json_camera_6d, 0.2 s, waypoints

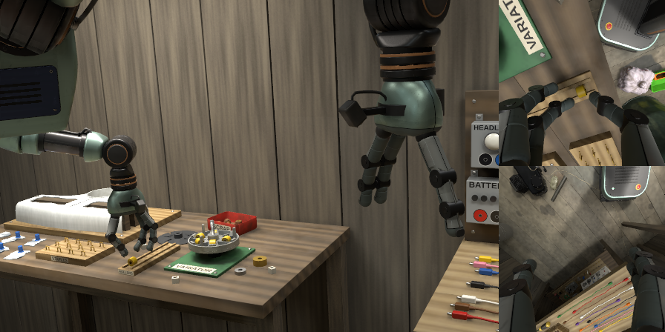R 185 47 695, 7 98 21, -39 -16 91, 126, tips 0 -75 146, 12 74 147, -12 74 147. L -280 195 1423, 7 98 20, -81 18 -55, 31, tips 0 19 146, 12 -41 146, -12 -18 146. Base. Camera 1323, -7 -98 -21
{"right": {"position": [0.185, 0.047, 0.695], "rotation": [-0.919, 0.142, -0.369, -0.389, -0.164, 0.907], "gripper": 0.126, "thumb": [0.000, -0.075, 0.146], "index": [0.012, 0.074, 0.147], "middle": [-0.012, 0.074, 0.147]}, "left": {"position": [-0.280, 0.195, 1.423], "rotation": [0.577, 0.126, -0.807, -0.814, 0.178, -0.554], "gripper": 0.031, "thumb": [0.000, 0.019, 0.146], "index": [0.012, -0.041, 0.146], "middle": [-0.012, -0.018, 0.146]}, "base": [0.000, 0.000, 0.000]}

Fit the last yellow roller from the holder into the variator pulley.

{"right": {"position": [0.185, 0.047, 0.695], "rotation": [-0.919, 0.143, -0.368, -0.389, -0.164, 0.906], "gripper": 0.126, "thumb": [0.000, -0.075, 0.146], "index": [0.012, 0.074, 0.147], "middle": [-0.012, 0.074, 0.147]}, "left": {"position": [-0.279, 0.211, 1.427], "rotation": [0.581, 0.131, -0.803, -0.810, 0.186, -0.555], "gripper": 0.032, "thumb": [0.000, 0.020, 0.145], "index": [0.012, -0.041, 0.146], "middle": [-0.012, -0.018, 0.146]}, "base": [0.000, 0.000, 0.000]}
